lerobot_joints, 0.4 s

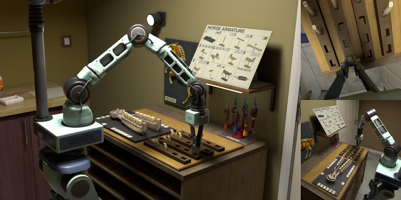R joints 17 46 -27 94 27 47 33, 466 -311 63, 0 0 -100, 100 3 0, 16. Torso joints 407. Base. Camera -711 -1538 767, 57 77 -27, 80 -60 1
{"j1.pos": 16.6, "j2.pos": 45.5, "j3.pos": -26.9, "j4.pos": 94.2, "j5.pos": 26.8, "j6.pos": 46.5, "j7.pos": 32.9, "grip.pos": 11, "t1.pos": 407.0, "forward.pos": 0.0, "left.pos": 0.0, "turn_left.pos": 0.0}

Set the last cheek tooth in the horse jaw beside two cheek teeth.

{"j1.pos": 16.3, "j2.pos": 44.4, "j3.pos": -27.3, "j4.pos": 94.6, "j5.pos": 26.4, "j6.pos": 47.0, "j7.pos": 33.1, "grip.pos": 0, "t1.pos": 407.8, "forward.pos": -0.1, "left.pos": 0.0, "turn_left.pos": 0.0}
